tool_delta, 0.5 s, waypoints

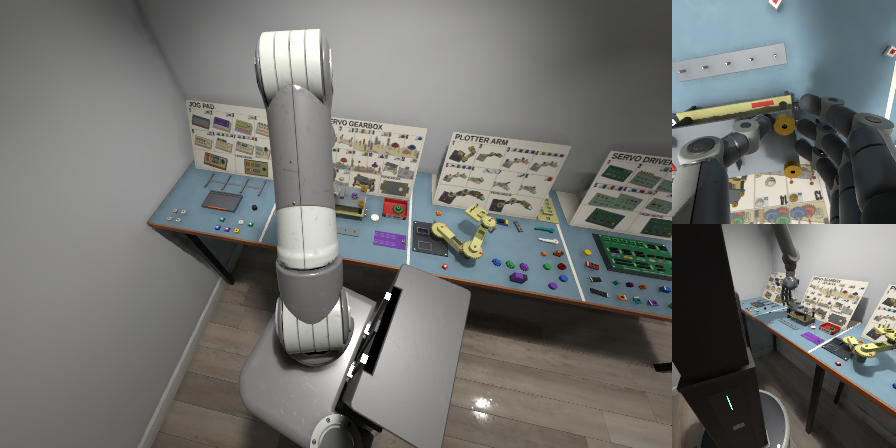R -58 757 648, -3 100 2, -92 -3 40, 29, tips 0 -27 176, 30 25 178, 0 25 178, -30 25 178. Base. Head -64 56. Camera 873, 0 83 56, 100 0 0

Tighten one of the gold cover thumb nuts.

R500500500500504378501t500500500i500500500m500500500r500500500 B500500500
